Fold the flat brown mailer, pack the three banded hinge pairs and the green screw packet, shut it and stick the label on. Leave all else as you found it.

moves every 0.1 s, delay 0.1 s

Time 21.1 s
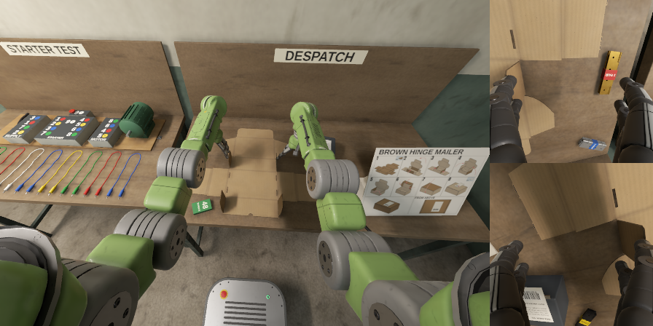C552 R559668383514599494409515539126t518426647i518589639m482574647r482426647e550594310 L459666394481598501402481505126t518574647i518418643m482419643r482574647e460594318

R481502499i500493504 L518505496i500503501m500509504
R482504499i500490505 L518507496i500504502m500510505
R482506500i500490505 L517509496i500505502m500510504
R483509500i500492504 L515512496500500501500i500505502m500510504
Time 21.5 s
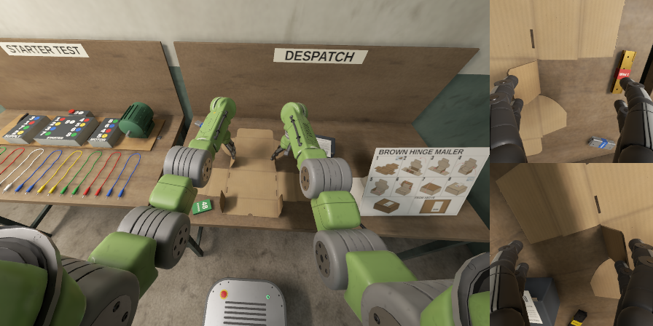C552 R550669383514599494409515539126t518426647i518582643m482573647r482426647e545594310 L467667394480598501402480505126t518574647i518421644m482421644r482574647e464593318

R485512499i500493503m500502499 L513514497i500504502m500510504
R487515499i500491504 L511516497i500504502m500511504
R489517499i500490504m500504498 L510517497
R492516499i500488505m500504498 L507516497i500505502m500512504
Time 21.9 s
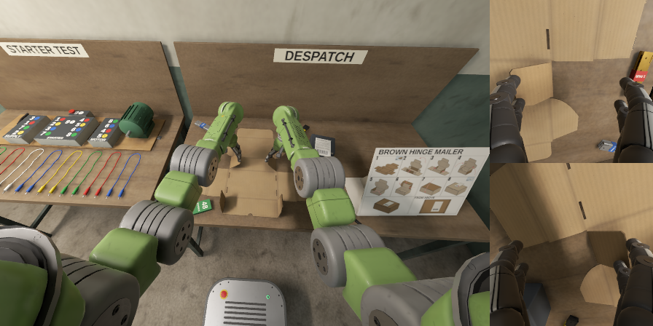C552 R544673384513599495409514539126t518426647i518581643m482572647r482426647e542595312 L473672394481598501402481505126t518574647i518423645m482423645r482574647e468594320

R495514498i500486505m500504498 L503514497i500505502m500512505
R498512498i500485506 L501512497i500506502m500513505
R500508498i500483506m500503499 L499508497
R502499498m500500501 L497499497i500505502m500512504e500505499
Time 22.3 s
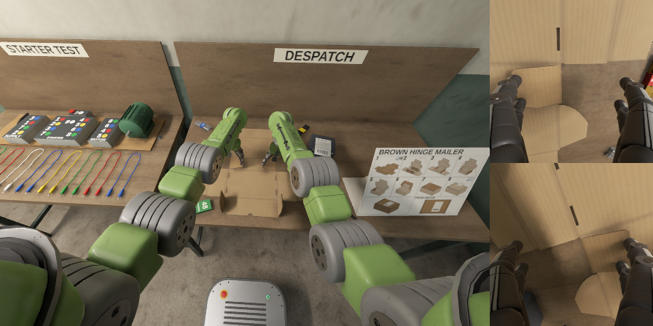C552 R540679384513599494409514539126t518426647i518578645m482575646r482426647e540596313 L477679393481598501402480505126t518574647i518425646m482424646r482574647e470593321

R505491497i500485506m500498501e502514496 L494490497i500505502m500512504e497510494
R509484496i500484506e504515494 L489483497e494510493
R514481496 L485481496i500505502
R516480497i500494502 L483481497i500501501
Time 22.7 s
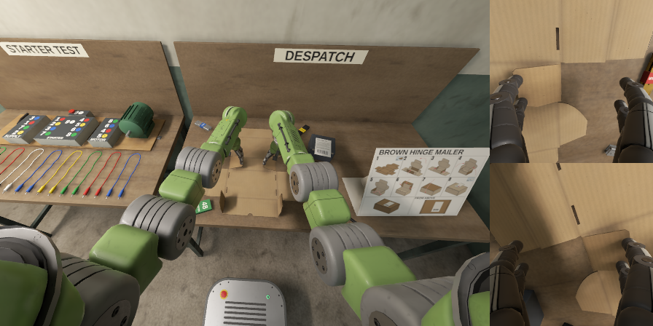C552 R542677384513599494409514539126t518426647i518571648m482574646r482426647e541601311 L475676393480598501402480506126t518574647i518427647m482429648r482574647e469597319

R518482497i500506498 L480483498m500504501
R520485497i500510497 L478485499i500497499m500502500
R520487498i500509497 L478488499i500497499m500501500
R519489497i500506498 L480489499i500497498m500499499
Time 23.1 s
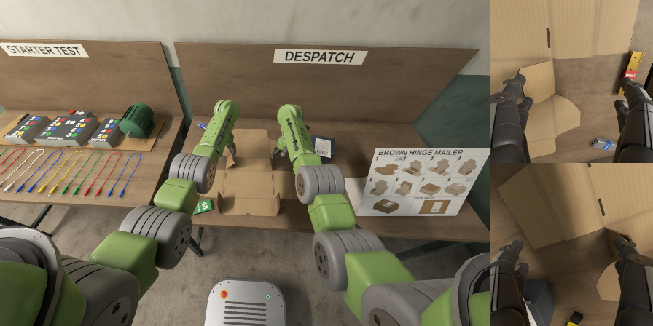C552 R549670383514599495409515539126t518426647i518568649m482574647r482426647e545600309 L468669393480598501402480505126t518574647i518429648m482433649r482574647e465599317

R517487498 L482488499m500499500
R517486497 L483486499m500497499
R518485497 L481485499i500499500m500495498
R527491494500499499500 L471490496m500495498
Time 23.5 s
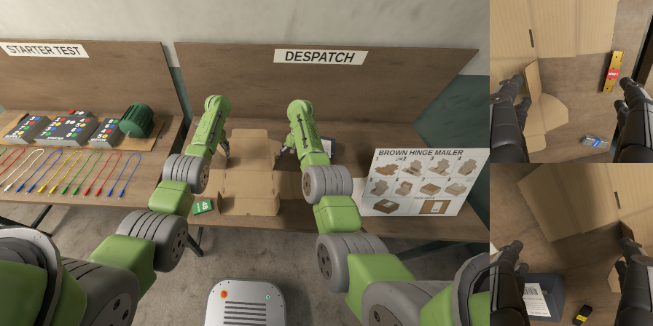C552 R557665383514599494409515539126t518426647i518574647m482574647r482426647e549599308 L460664394480598501402480505126t518574647i518426646m482431648r482574647e461599316

R535499490500497499500 L461499492
R541509482500494500500 L456510483500500499500
R542516475500491500500 L454517475
R542520470500489500500 L454521469500500499500
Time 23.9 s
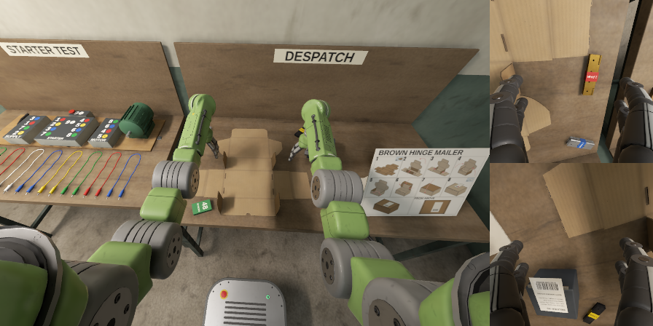C552 R571664379514599495407515534126t518426647i518574647m482574647r482426647e555602305 L445664391480598501402480505126t518574647i518426647m482426647r482574647e453604312

R541520469500488499500 L455521468500500498500
R541521470500488499500 L455521469
R540520471500488500500 L456521470499500499500
R535518474500489500500e511521481 L461519473499500499500e491509489
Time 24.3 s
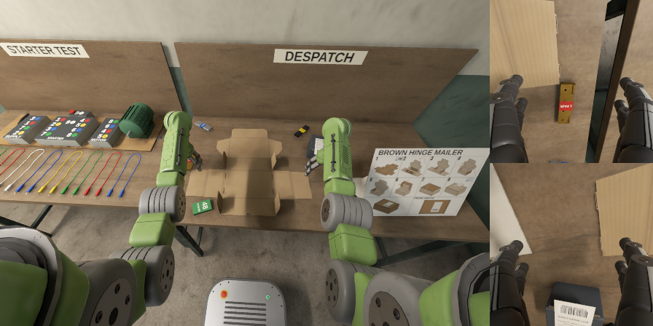C552 R589673367515599498403515518126t518426647i518574647m482574647r482426647e562613294 L425673378483599501402483505126t518574647i518426647m482426646r482574647e444615300

R529515479500491499500e505512491 L468516478500500499500e488516485
R517509487 L481509486
L493503494
hold
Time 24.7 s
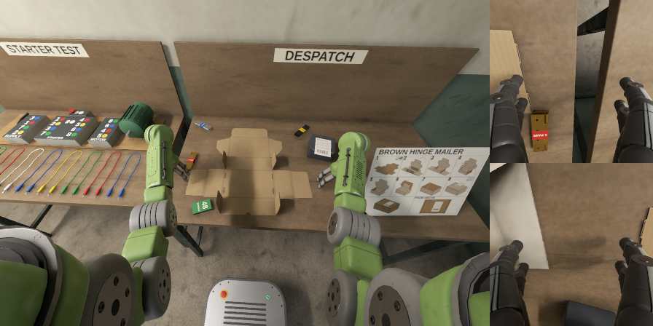C552 R601679359515599499401515506126t518426647i518574647m482574647r482426647e565617287 L412679369485599501401485506126t518574647i518426647m482426646r482574647e439621293

hold
hold
hold
R495502504500498500500e499494506 L495501495500498500500e498495499
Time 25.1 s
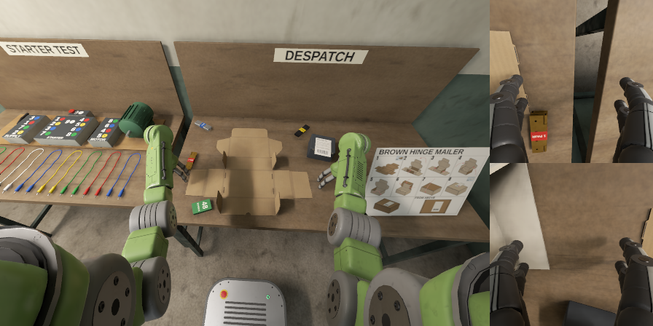C552 R602679359516599499401516506126t518426647i518574647m482574647r482426647e565617286 L412679369484599501401484505126t518574647i518426647m482426646r482574647e439621293

R490505509500496500500e498493510 L490504492500497500500e497497497
R490507510500497500500e498496510 L490507492500497500500e497501497
R492510506500498500500e498502507 L494510494e499502499
R495509503e499500503 L498509497500499500500e500504500
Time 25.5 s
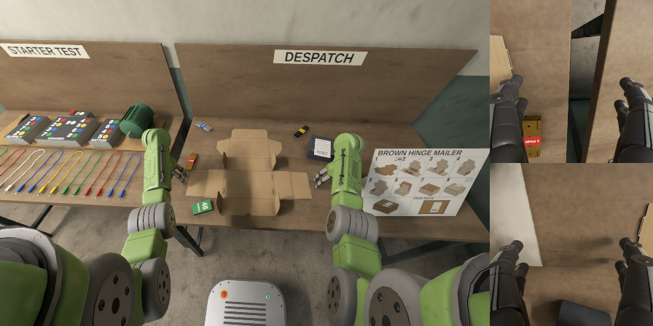C552 R599682362515599499401515502126t518426647i518574647m482574647r482426647e565617289 L409682367484599500401484502126t518574647i518426647m482426646r482574647e438622292

R496509500e499503502 L502509498e500503501
R495505499500500500500 L505505499
R494501499 L507501498
R494501499 L507500499
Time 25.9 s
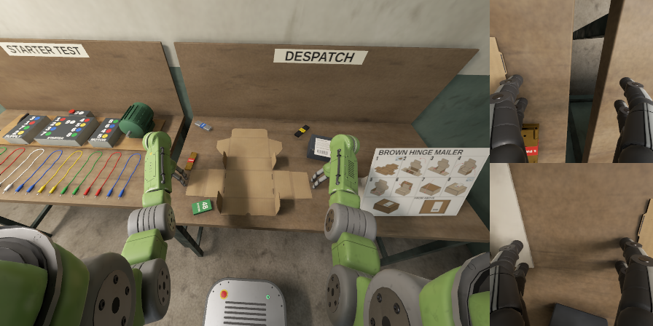C552 R597685363515599500401515501126t518426647i518574647m482574647r482426647e564617290 L409685366484599500401484501126t518574647i518426647m482426646r482574647e438622291

R494501499i500500499m500501500 L505500500
R495501499 L504500500
R496501499i500501499 L503500499
R498499498i500502499 L502497499
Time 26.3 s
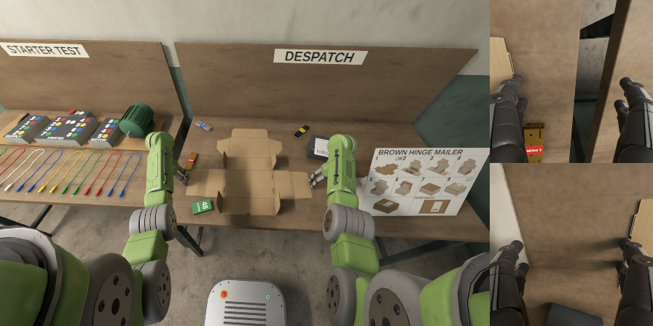C552 R595685363515599500401515501126t518426647i518572647m482574647r482426647e563617290 L412685367485599500401485501126t518574647i518427647m482426647r482574647e439622291

R499496498 L501495499i500498499
R499493499m500503499 L501493499
R499491499 L501491499i500497498m500497499
R498489499i500503500 L502489499
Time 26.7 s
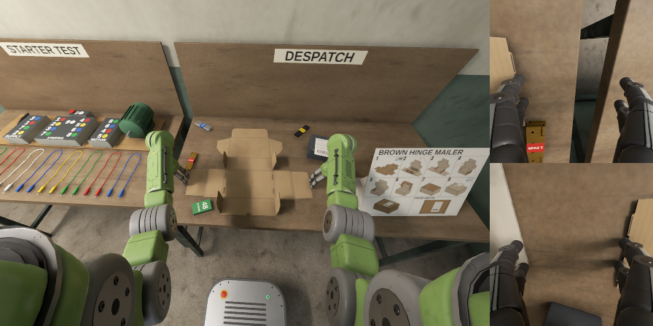C552 R594683363516599499401516501126t518426647i518572647m482572648r482426647e563617289 L412683366484599500401484501126t518574647i518428648m482428647r482574647e440622291

R497487499m500504498 L503487498i500496498
R495485499i500503499 L505486499m500496499
R493484499i500504498m500505498 L507484499i500495498
R490483499m500506498 L509483499i500494498m500495498
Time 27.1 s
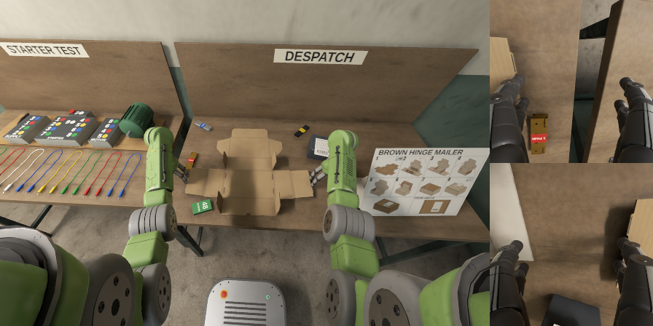C552 R593678363516599500401516501126t518426647i518571648m482571648r482426647e562616289 L413678366484599500401484501126t518574647i518429647m482429648r482574647e440620291

R488483500i500507497m500508497 L512483499m500493498
R485484500i500508497 L515484499i500492497m500492497
R483486499i500509497m500510496 L517486499i500491497m500491496
R480488499i500510496m500511495 L519488499i500491496m500490495
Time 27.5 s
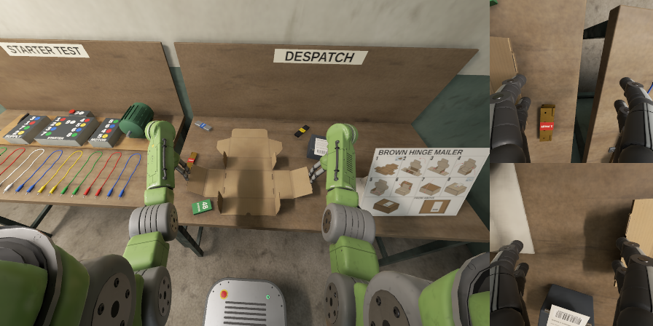C552 R589671363516599500401516501126t518426647i518570648m482570648r482426647e560613288 L417671366484599500401484501126t518574647i518429648m482430649r482574647e442618291

R478490499i500510496m500511495 L521490499
R477495499m500511495 L522494499i500491496m500490496
R477499500i500509496m500509496 L523497499i500492497m500492496
R477502499i500509496m500499501 L523500499m500494497
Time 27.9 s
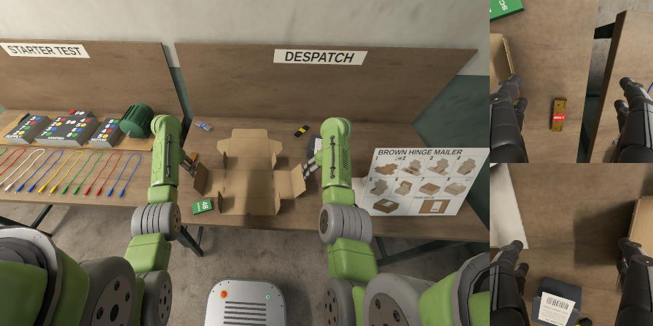C552 R581665364515599500401515502126t518426647i518573647m482578645r482426647e558611289 L425666367485599501401485502126t518574647i518425646m482425646r482574647e444616291

R476504499m500494503 L524502499i500500501
R477505499i500502499m500493503 L523504499i500505502m500499500
R478506499i500499500m500493503 L522505499i500507503m500501501
R479508499i500498501m500492503 L521507498i500507503m500505503
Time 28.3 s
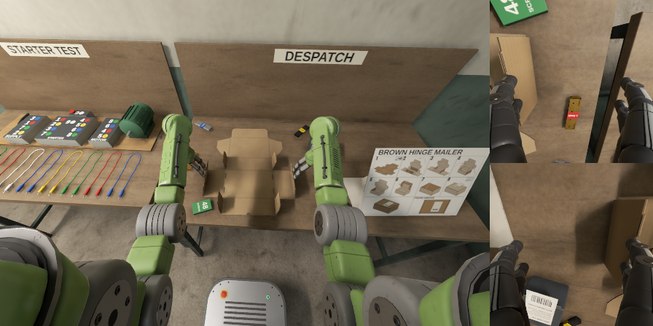C552 R573665364515599500401515501126t518426647i518581644m482580644r482426647e554611288 L433665366485599500401485502126t518574647i518419644m482420644r482574647e448615290

R481510499i500498501m500492503 L520509498i500507503m500505502
R485509499i500498501m500492503 L516509499m500505502
R491506498i500497501m500492503 L509506499i500506502m500504501
R502497498 L497496499m500504501
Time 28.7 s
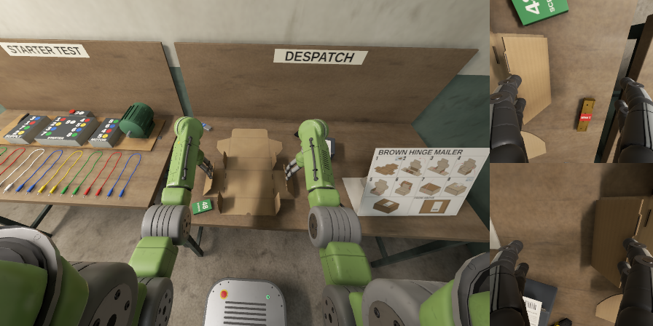C552 R564668364515599500401515501126t518426647i518577645m482576645r482426647e551612287 L443668366485599500401485501126t518574647i518424646m482424646r482574647e451616290

R514488498i500498501m500493503 L486487499i500505502m500503501
R524482498i500498501 L476482499
R529481498 L471481499m500499500
R533483498i500499500 L467483500i500499500
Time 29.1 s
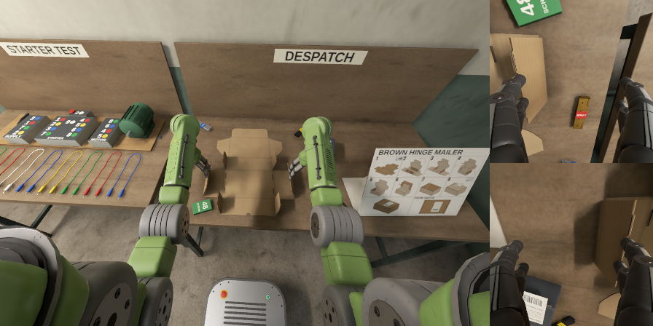C552 R568665364515599500401515501126t518426647i518574646m482570648r482426647e553610287 L438664366485599500401485502126t518574647i518430648m482428647r482574647e449614289

R534488498m500503499 L466488500i500497499
R531494499m500505498 L469494500
R527499499i500501500 L473499499i500497499
R516500499 L484500499i500498499
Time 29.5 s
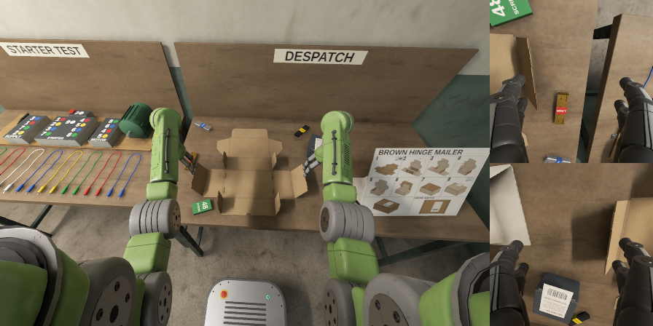C552 R582660363515599499401515501126t518426647i518573646m482571648r482426647e558608288 L424659366485599500401485501126t518574647i518428648m482426647r482574647e444612291

hold
hold
R500499498
hold
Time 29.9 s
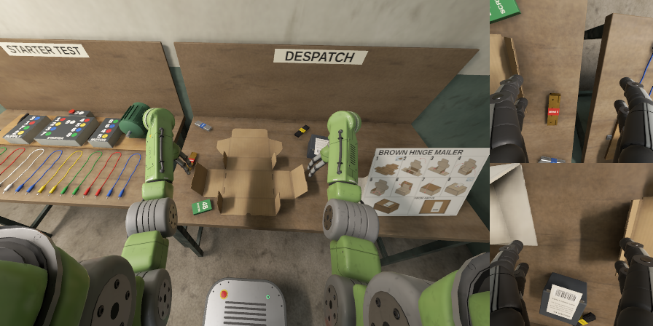C552 R586660363515599499401515501126t518426647i518574646m482573647r482426647e560608289 L420660366485599500401485501126t518574647i518426647m482426647r482574647e442612291

hold
R512512499500500504500 L488513499500500496500
R523525498501500507500 L478526499501501493500
R520532498501500506500 L481533499
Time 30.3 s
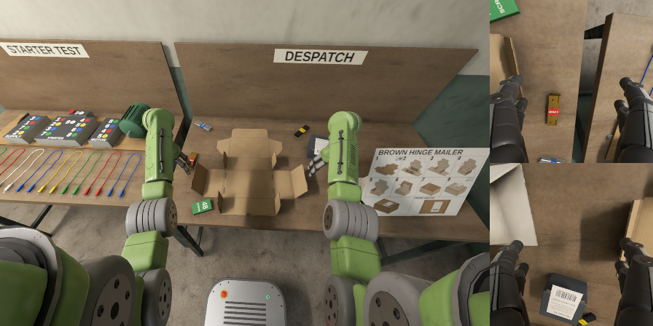C552 R588661363514599499401514501126t518426647i518574647m482574647r482426647e561608289 L419661366486599500401486501126t518574647i518426647m482426647r482574647e441613292

R508533499 L493532500501500498500
R494532499 L506531499
R483529499 L517529498
R475524499 L525525498
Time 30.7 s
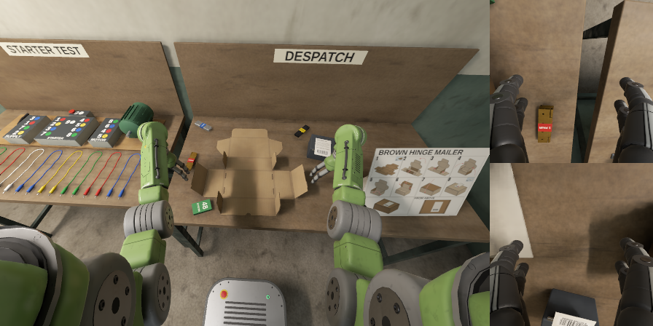C552 R592676363508600500400508501126t518426647i518574647m482574647r482426647e564613289 L415675366492600500400492502126t518574647i518426647m482426647r482574647e439618291

R472519499 L528520498
R474512500 L526512498
R478508499 L521507498500500500500
R485505499 L515505499
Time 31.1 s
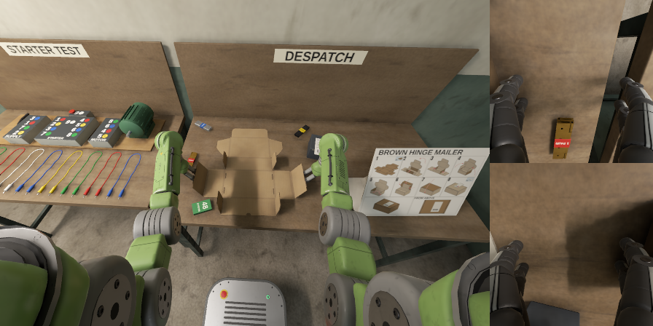C552 R581684363509600500400509501126t518426647i518574647m482574647r482426647e559617288 L426684366491600501400491502126t518574647i518426647m482426647r482574647e443622289

R490504499 L510505499m500499500
R494501499m500501500 L506501499
R495497499 L505497498
R496494499 L504493499m500499499
